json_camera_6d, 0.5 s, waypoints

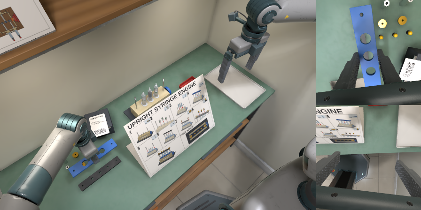R 297 -125 821, 0 56 83, 87 -41 27, 128. L -263 208 870, -1 56 83, -65 -64 42, 41. Base. Camera 977, 0 -56 -83
{"right": {"position": [0.297, -0.125, 0.821], "rotation": [-0.492, -0.720, 0.490, 0.871, -0.409, 0.274], "gripper": 0.128}, "left": {"position": [-0.263, 0.208, 0.870], "rotation": [-0.764, 0.534, -0.363, -0.645, -0.637, 0.421], "gripper": 0.041}, "base": [0.000, 0.000, 0.000]}

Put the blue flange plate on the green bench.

{"right": {"position": [0.297, -0.125, 0.821], "rotation": [-0.492, -0.721, 0.488, 0.871, -0.409, 0.274], "gripper": 0.128}, "left": {"position": [-0.214, 0.314, 0.886], "rotation": [-0.764, 0.535, -0.361, -0.645, -0.633, 0.428], "gripper": 0.033}, "base": [0.000, 0.000, 0.000]}
